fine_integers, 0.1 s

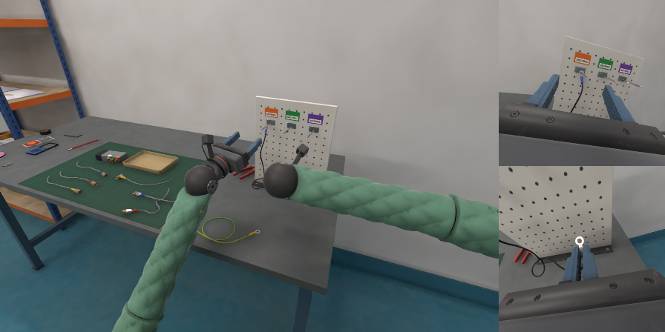R 840 49 139, 88 -14 -45, -17 -98 -4, 5. L 842 212 248, 90 -36 25, -37 -93 0, 75. Camera 150 24 554, 84 22 -49, 25 -97 0
84019,4945,13946,26145,-2626,16134,548,84159,21238,24817,17283,-3288,22334,7484

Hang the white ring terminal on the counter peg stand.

83189,5054,16227,24748,-2750,17446,48,82196,23062,24819,17246,-3292,22352,7483
